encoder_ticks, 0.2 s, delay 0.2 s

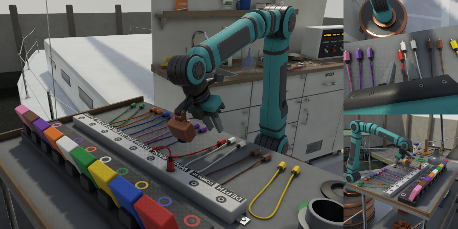R joints 16 7 98 9 103 1, 603 -119 69, -42 27 -87, 32 94 14, 28. Camera 1389 131 436, -83 -42 -37, -46 89 0
2227,2125,3166,2147,3222,2054,28

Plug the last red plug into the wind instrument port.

2220,2109,3226,2143,3175,2050,29
